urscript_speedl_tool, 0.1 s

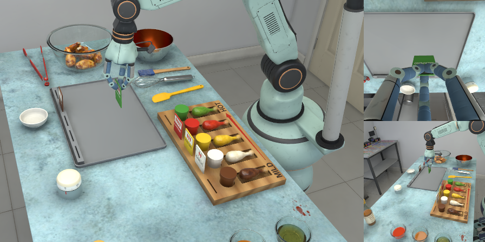R -139 717 1099, -8 100 -4, -11 -5 -99, 0, tips 0 -7 146, 6 3 146, -9 5 147. Base. Camera 871, 4 61 79, 100 -7 0

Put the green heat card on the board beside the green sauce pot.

speedl(in_tool([0.235, -0.047, -0.005, 0.02, 0.14, 0.00]), a=5)
rq_move(254)
set_thumb([0.000, 0.000, 0.000])
set_index([0.000, 0.000, 0.000])
set_middle([0.000, 0.000, 0.000])
set_base([0.000, 0.000, 0.00])
